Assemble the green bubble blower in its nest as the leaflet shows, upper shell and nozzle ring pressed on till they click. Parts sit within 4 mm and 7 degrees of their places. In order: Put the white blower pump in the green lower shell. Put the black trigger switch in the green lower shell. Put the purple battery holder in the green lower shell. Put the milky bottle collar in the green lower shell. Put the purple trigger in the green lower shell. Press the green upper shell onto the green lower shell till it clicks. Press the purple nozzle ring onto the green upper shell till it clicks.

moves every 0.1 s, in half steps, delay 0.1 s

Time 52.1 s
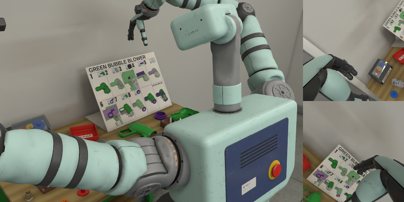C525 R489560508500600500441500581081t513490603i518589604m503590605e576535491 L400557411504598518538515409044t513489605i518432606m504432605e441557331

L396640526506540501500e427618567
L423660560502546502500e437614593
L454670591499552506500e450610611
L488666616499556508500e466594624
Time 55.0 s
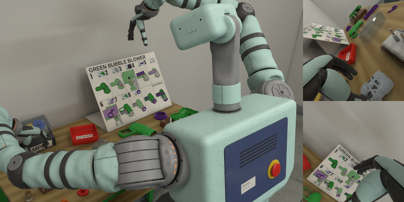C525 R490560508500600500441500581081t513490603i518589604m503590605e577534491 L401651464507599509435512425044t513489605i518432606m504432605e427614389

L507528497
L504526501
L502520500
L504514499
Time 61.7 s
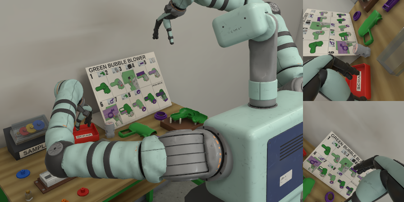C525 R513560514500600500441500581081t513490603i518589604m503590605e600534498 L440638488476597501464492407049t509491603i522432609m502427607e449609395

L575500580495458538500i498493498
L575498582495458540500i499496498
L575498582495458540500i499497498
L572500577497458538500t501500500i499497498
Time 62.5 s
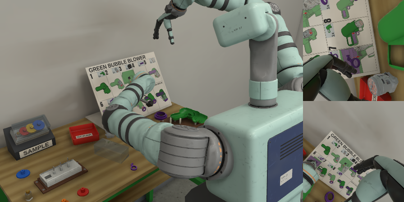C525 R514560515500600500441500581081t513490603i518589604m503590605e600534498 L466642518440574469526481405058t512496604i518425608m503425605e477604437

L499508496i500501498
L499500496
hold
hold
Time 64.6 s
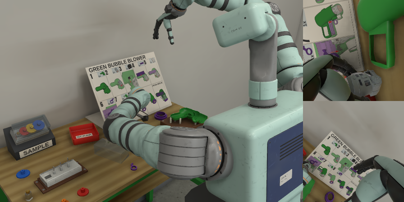C525 R513560515500600500441500581081t513490603i518589604m503590605e600534498 L460656515440573466530481407046t512491604i518433605m504430605e478611436

Lt500496500i500505500m500505500
Lt500496500m500505500
Lt500501500i500499500m500505500
Lm500505500
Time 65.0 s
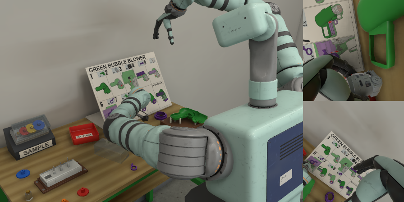C525 R513560515500600500441500581081t513490603i518589604m503590605e600534498 L460656515440573466530481407040t512489605i518437605m504437605e478611436

Lt501493500i499504500m500501500
Lt501482498i499510499m500503499
Lt501480496i499511498
Lt501484497i500509498m500504498
Lt501483497i500511498m500506498
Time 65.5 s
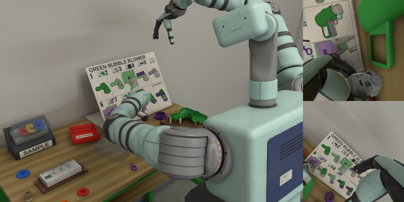C525 R513560515500600500441500581081t513490603i518589604m503590605e600534498 L460656515440573466530481407037t513487605i517437605m504437605e478611436

hold
Lt501483497i499512498
Lt501482496i499512497
L503490496t501481496i499513497
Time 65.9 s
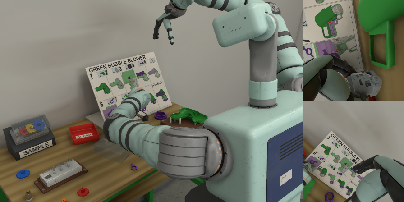C525 R513560515500600500441500581081t513490603i518589604m503590605e600534498 L460656515440573466530481407037t512486604i518437605m503437605e478611436

L503480496
L503466494t502480496i500513497m500507498
L508454491
L512448490t502479495i500514497
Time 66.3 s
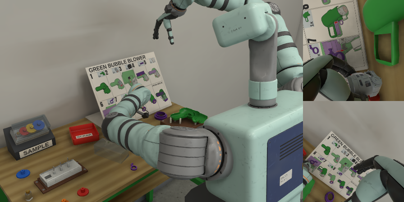C525 R513560515500600500441500581081t513490603i518589604m503590605e600534498 L460651514440573466530481406036t512486604i518438605m503437605e477609435

L512448490t502477494i499515496
L510450490t502476494m501508498
L508454491
L505470493
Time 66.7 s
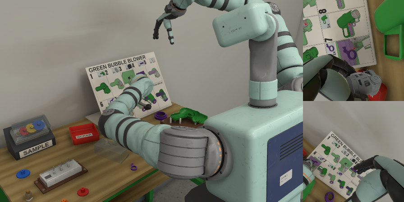C525 R513560515500600500441500581081t513490603i518589604m503590605e600534498 L463641513440573466529481406036t512486604i518438605m503437605e475606435

L505486497
hold
L501496496
L501496496
hold
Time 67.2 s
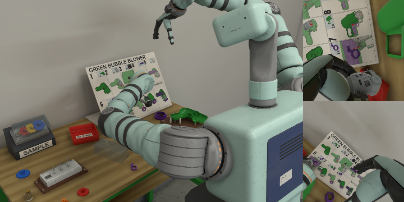C525 R513560515500600500441500581081t513490603i518589604m503590605e600534498 L463639512440573466530481406036t512486604i518438605m504437605e474605435

L503496496498502500500
L507492495490512498500
L512486490480528497500
L519480487468544494500
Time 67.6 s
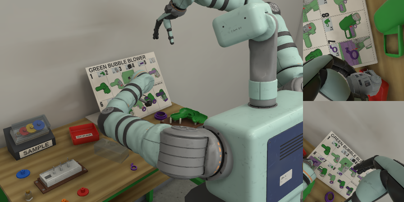C525 R513560515500600500441500581081t513490603i518589604m503590605e600534498 L464638512439571466523475406036t512486604i518438605m504437605e474605435

L523476484456558496500e494474501
L525474482442570504500e503468509
L530474479428584516500e511470516
L536474480419598535500e517472519
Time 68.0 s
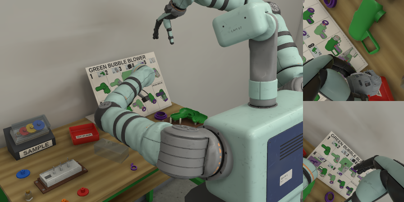C525 R513560515500600500441500581081t513490603i518589604m503590605e600534498 L468633509423559475481441421036t512486604i518438605m504437605e472600434

L538472478419610555500e512476512
L538474478431606567500e500484500
L536482478452588565500e489492492
L528490480473564550500
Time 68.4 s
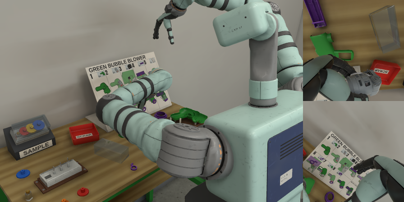C525 R514560515500600500441500581081t513490603i518589604m503590605e600534498 L476627507404517524479403485036t512486604i518438605m504437605e473595436

L519494487486542532500
L512496492493522517500
L507496497499508508500
hold
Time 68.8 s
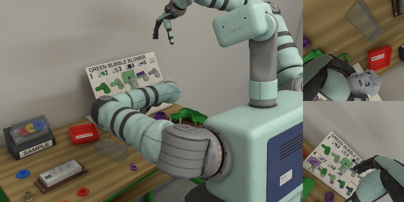C525 R513560515500600500441500581081t513490603i518589604m503590605e600534498 L479626505413501549498400498036t512486604i518438605m504437605e470595433

L503496496500500500500
hold
hold
L503498496496504499500
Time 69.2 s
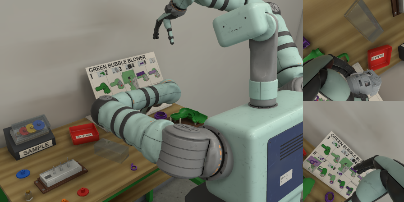C525 R513560515500600500441500581081t513490603i518589604m503590605e600534498 L479625505413501549498400498036t512486604i518438605m504437605e470595433

L509498495488514498500
L514496490478528496500
L519498485466540498500
L523500484451552502500
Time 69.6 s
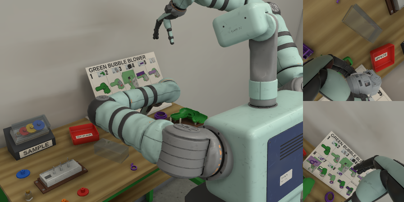C525 R513560515500600500441500581081t513490603i518589604m503590605e600534498 L482626505422509561497401511036t512486604i518438605m504437605e468594432

L526504480440562508500e486480487
L528506477430572516500e493472495
L531512473419582533500e502470502
L531518465416592552500e512466512
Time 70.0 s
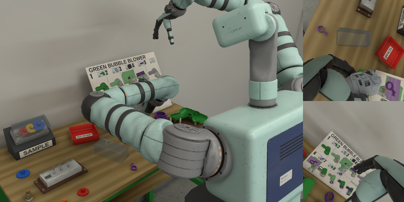C525 R513560515500600500441500581081t513490603i518589604m503590605e600534498 L489629501456539581523418552036t512486604i518438605m504437605e465590429

L533526451420600575500e516468515
L528530442437596584500e512482510
L520526445459576570500e504494503
L512520455480550545500e498502498
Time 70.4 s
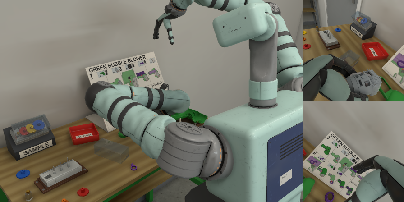C525 R513560515500600500441500581081t513490603i518589604m503590605e600534498 L496636490482566573589480540036t512486604i518438605m504437605e467583431

L507512473492526523500
L502502488
L501498496500502502500
L502496498500500500500
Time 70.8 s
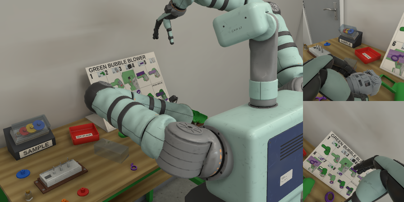C525 R513560515500600500441500581081t513490603i518589604m503590605e600534498 L497638485485568572597497524036t512486604i518438605m504437605e467583431

hold
L502500498
L500516498
L501534496
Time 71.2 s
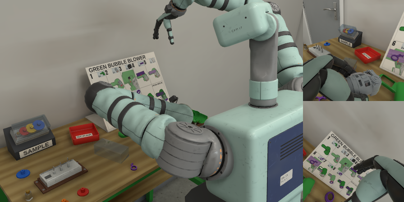C525 R513560515500600500441500581081t513490603i518589604m503590605e600534498 L497639485485568572597497524036t512486604i518438605m504437605e467583431

L500544498
L502546498
L503540496
L503528496
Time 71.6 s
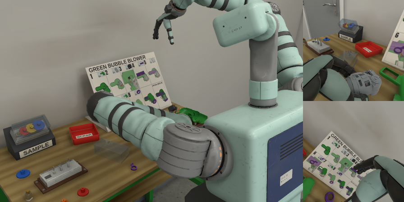C525 R513560515500600500441500581081t513490603i518589604m503590605e600534498 L497649485484568571597497524036t512486604i518438605m504437605e468590431

L501514496
hold
hold
hold
L502508500
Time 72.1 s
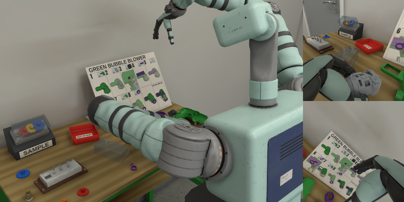C525 R513560515500600500441500581081t513490603i518589604m503590605e600534498 L497653485485568572597497524036t512486604i518438605m504437605e468594432

L502520500498500500500
L502524498498500498500
L500524498498500498500
L500518498
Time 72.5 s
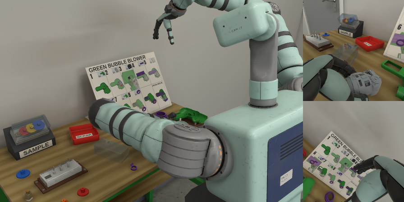C525 R513560515500600500441500581081t513490603i518589604m503590605e600534498 L497657485485569571597496524036t512486604i518438605m504437605e469597432

L502512498
L503510496
L501508496
L500504498
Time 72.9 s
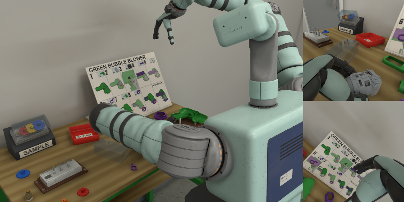C525 R513560515500600500441500581081t513490603i518589604m503590605e600534498 L497661485485569571597496524036t512486604i518438605m504437605e469600432

hold
hold
Lt500488498i500508498m500504499
Lt499500500i500501500m500501500
Lt500501500i500499500m500499500
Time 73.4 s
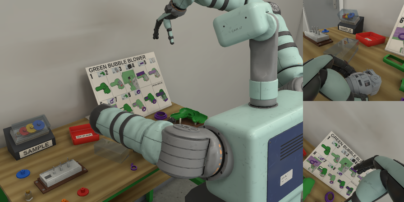C525 R513560515500600500441500581081t513490603i518589604m503590605e600534498 L497662485485569571597496524036t512486604i518438605m504437605e469600431

Lt500501500i500498500m500498500
Lt500501500i500498500m500497500
Lt500502500i500497500m500497500
Lt500505500i500494500m500495500
Lt500504500
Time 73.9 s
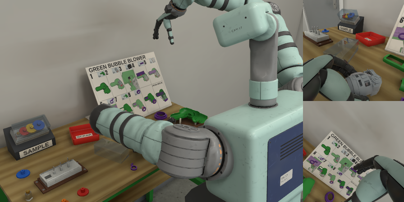C525 R513560515500600500441500581081t513490603i518589604m503590605e600534498 L497662485485569571597496524043t512490605i518434605m504434605e469600431

Lt500502500m500497500
hold
hold
Lm500499500
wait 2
L503486494
L504474489e492492497
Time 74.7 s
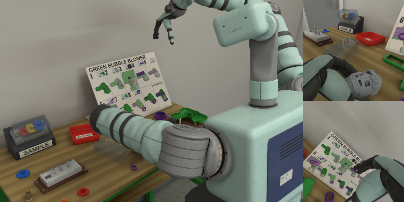C525 R513560515500600500441500581081t513490603i518589604m503590605e600534498 L497662485485569571597496524050t512493604i518430605m503429605e469600431

L503458484
L503442484
L505428485
L505424485
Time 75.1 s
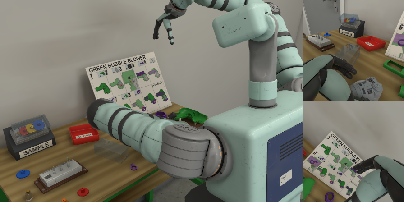C525 R513560515500600500441500581081t513490603i518589604m503590605e600534498 L497653483486569571597496524051t512493604i518430605m503429605e467594431

L504434487
L504450490
L503472494
hold
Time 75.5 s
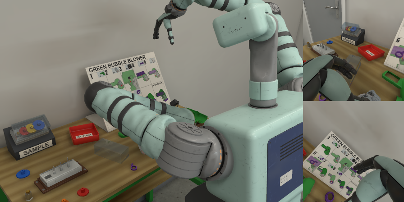C525 R513560515500600500441500581081t513490603i518589604m503590605e600534498 L498640480486569571597496524051t512493604i518430605m503429605e467581430

hold
hold
B500499500
B500494500
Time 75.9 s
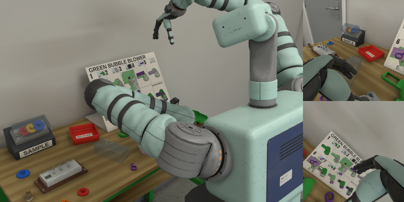C525 R513560515500600500441500581081t513490603i518589604m503590605e600534498 L498639480485569571597496524051t512493604i518430605m503429605e467580431

B500484500
B499473500
B498463500
B498454500
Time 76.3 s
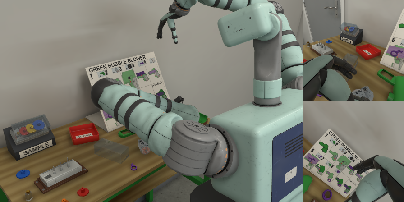C525 R519560519500600500441500581081t513490603i518589604m503590605e606534502 L504639485486569571597495524051t512493604i518430605m503429605e473580434

B498447500
B497441500
B497437500
B497435500
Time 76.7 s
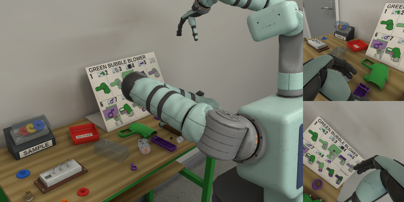C525 R540560533500600500441500581081t513490603i518589604m503590605e625534514 L525639498485569571597496524051t512493604i518430605m503429605e492580447

B497435500
B498436500
B498440500
B497446500
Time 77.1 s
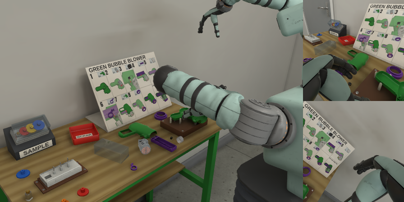C525 R565560549500600500441500581081t513490603i518589604m503590605e648534530 L549639514485569570597496524051t512493604i518430605m503429605e515580463

B498453500
B499462500
B499472500
B499483500
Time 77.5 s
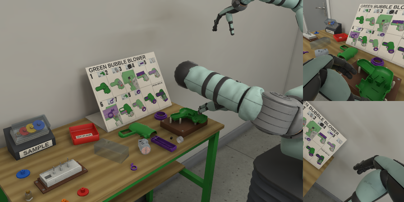C525 R581560560500600500441500581081t513490603i518589604m503590605e665534542 L566639525485569570597496524051t512493604i518430605m503429605e532580474

hold
hold
hold
hold
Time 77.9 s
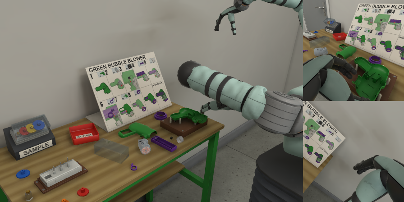C525 R582560560500600500441500581081t513490603i518589604m503590605e669534544 L567639526485569571597496524051t512493604i518430605m503429605e536580476

hold
hold
hold
hold
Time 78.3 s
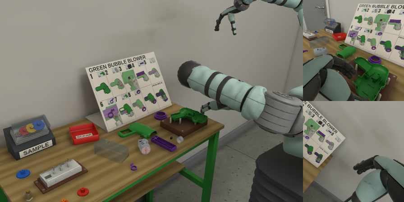C525 R583560561500600500441500581081t513490603i518589604m503590605e669534544 L567639526485569570597496524051t512493604i518430605m503429605e536580477

hold
L500496500502500498500
L499494506509498493500e495502495
L497490518520494487500e497494495
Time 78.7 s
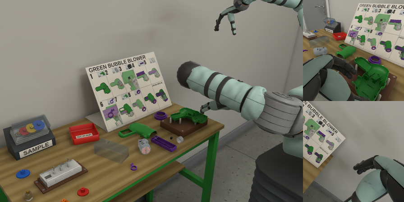C525 R582560561500600500441500581081t513490603i518589604m503590605e669534544 L567639527486568572597494524051t512493604i518430605m503429605e536581476

L496482532534494478500e492488488
L498472546546496469500e487484483
L502464557554502461500e483480479
L509452566556514457500e482476475
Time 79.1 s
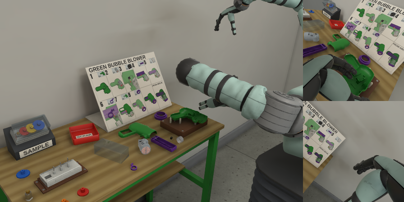C525 R582560561500600500441500581081t513490603i518589604m503590605e669534544 L567634536494548588592469523051t512493604i518430605m503429605e535577474

L518438570556526457500e481472470
L529430564554536459500e483472471
L540428552547544464500e483474471
L544430536537550474500e485474471
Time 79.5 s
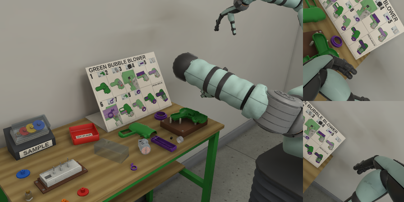C525 R582560561500600500441500581081t513490603i518589604m503590605e669534544 L572620551522507597578439487051t512493605i518430605m503429605e532571469

L543440520525550482500e487476471
L539452507518546489500e486484473
L533466500511538496500e491486480
L521480496506526499500
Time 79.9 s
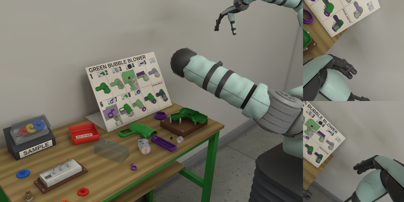C525 R582560561500600500441500581081t513490603i518589604m503590605e669534544 L582608555553486584560436452051t512493605i518430605m503429605e529566464

L511490496502512500500
hold
hold
hold
L503496496500502500500
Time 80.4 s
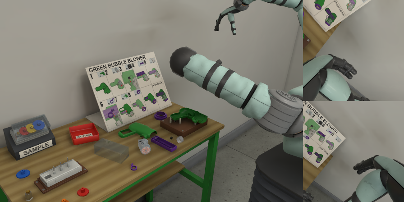C525 R582560561500600500441500581081t513490603i518589604m503590605e669534544 L584607555560485579556437446051t512493605i518430605m503429605e528565462

L503496496502506500500
L505494495502510500500e497502495
L505494493500518500500
L506496489499526504500e493490483
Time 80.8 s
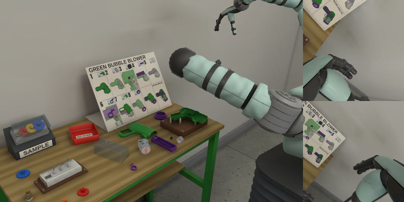C525 R582560561500600500441500581081t513490603i518589604m503590605e669534544 L585607554563485576553437443051t512493605i518430605m503429605e528565461

L503502480496532510500e492490476
L499512469489538514500e485492469
L487528459482540521500e482494462
L469546448472540530500e485494461
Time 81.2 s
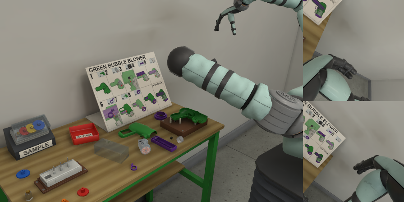C525 R582560561500600500441500581081t513490603i518589604m503590605e669535544 L586608550580492560543437435051t512493605i518430605m503429605e526563456

L446564438463534538500e483492456
L417578429455526549500e485496457
L388582422450516556500e486498455
L361580415445504559500e488498455
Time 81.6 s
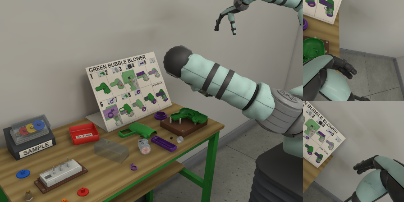C525 R582560561500600500441500581081t513490603i518589604m503590605e669534544 L574623536589528536545433441051t512493605i518430605m504429605e522560446

L337568409444490563500e491492456
L326548405446478566500e493496460
L326526405450470564500e494496462
L336510404457466561500e497498471
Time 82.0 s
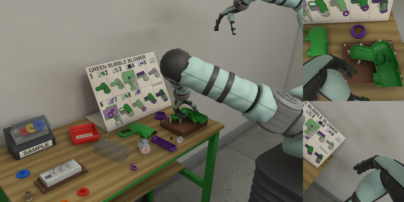C525 R582560561500600500441500581081t513490603i518589604m503590605e669534544 L539640516564574519576441472051t512493605i518430605m504429605e520559434

L357494412464464555500e498498475
L382482422471464548500e499498482
L408478435479470539500e498502487
L438480451485478528500
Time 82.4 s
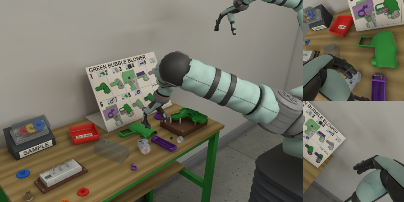C525 R582560560500600500441500581081t513490603i518589604m503590605e669534544 L506641496527596508596473507051t512493605i518430605m504429605e519559427

L465486469491486517500
L488492488496494510500
hold
hold
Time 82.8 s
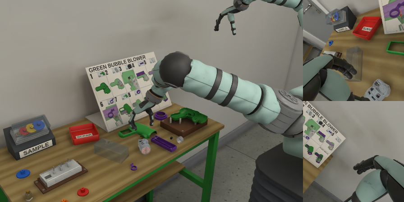C525 R582560560500600500441500581081t513490603i518589604m503590605e669534544 L495638489512599504597487520051t512493605i518430605m504429605e519559424

hold
L502496498
hold
L502504498i499501500
L502524498t501494500i499505500m500502500
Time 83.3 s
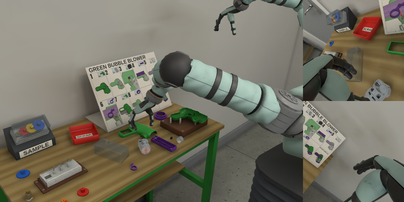C525 R582560560500600500441500581081t513490603i518589604m503590605e669534544 L495638489512599503597488520051t512493605i518430605m504429605e519559425

L502538500t500499500i500502500m500501500
L502536500t501496500i500503500m500502500
L502526498t500499500i500499500
L504512499500500500500t500499500
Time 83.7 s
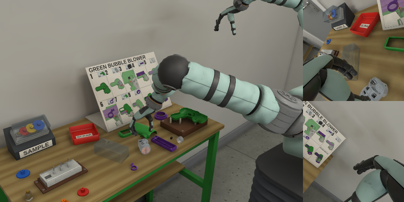C525 R582560561500600500441500581081t513490603i518589604m503590605e669534544 L495646489512599503597488520046t513490605i518433605m504430605e518562427

Lt500501500
hold
hold
L500516510500498500500
